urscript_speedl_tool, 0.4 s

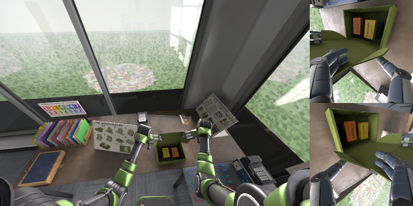R 255 817 430, -63 78 4, -77 -62 -12, 67, tips 0 -43 145, 12 42 147, -12 41 146. L 12 817 403, 61 78 18, -78 62 -5, 67, tips 0 44 146, 12 -40 146, -12 -41 146. Base. Camera 1030, 0 69 73, 100 0 0

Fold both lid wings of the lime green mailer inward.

speedl(in_tool([0.055, 0.018, 0.034, -0.52, -0.08, -0.10]), a=5) # right
rq_move(123) # right
set_thumb([0.000, 0.003, 0.002]) # right
set_index([0.000, 0.000, 0.000]) # right
set_middle([0.000, 0.000, 0.000]) # right
speedl(in_tool([0.055, -0.018, 0.036, 0.51, -0.08, 0.10]), a=5) # left
rq_move(125) # left
set_thumb([0.000, -0.003, -0.001]) # left
set_index([0.000, 0.000, 0.000]) # left
set_middle([0.000, 0.000, 0.000]) # left
set_base([0.000, 0.000, 0.000])
